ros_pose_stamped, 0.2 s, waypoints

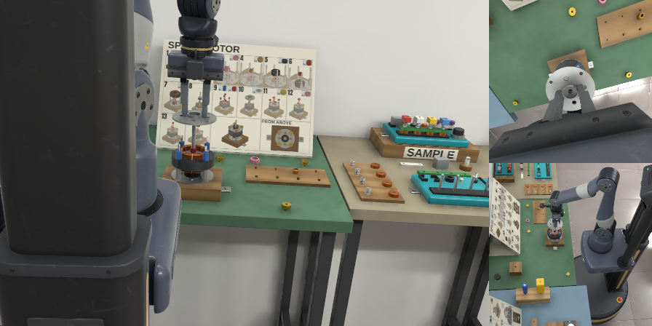R 333 -122 182, 0 0 -100, -4 -100 0, 30. Base. Camera -681 -148 491, 92 -8 -38, -6 -100 7
pose: {position: {x: 0.3329, y: -0.1222, z: 0.1815}, orientation: {x: -1.000, y: 0.022, z: 0.001, w: 0.001}}
gripper: {position: 0.0301}
base: {forward: 0.0000, left: 0.0000, turn_left: 0.000}

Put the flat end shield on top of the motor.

pose: {position: {x: 0.3332, y: -0.1220, z: 0.1673}, orientation: {x: -1.000, y: 0.022, z: 0.001, w: 0.002}}
gripper: {position: 0.0004}
base: {forward: -0.0005, left: 0.0005, turn_left: 0.000}
